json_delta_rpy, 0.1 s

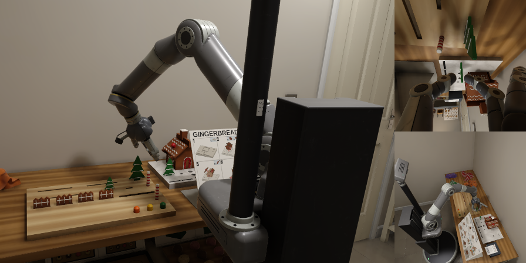R 629 181 134, 17 -48 -86, 98 17 10, 16, tips 0 -21 176, 30 117 164, 0 19 178, -30 124 157. Base. Camera -630 497 594, 90 -36 -26, -35 -93 7

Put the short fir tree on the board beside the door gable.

{"arm": {"grip": 0.14, "thumb": {"thumb_x": 0.0, "thumb_y": -3.8, "thumb_z": 2.0}, "index": {"index_x": 0.0, "index_y": -1.7, "index_z": 1.4}, "middle": {"middle_x": 0.0, "middle_y": 4.6, "middle_z": 2.0}}}
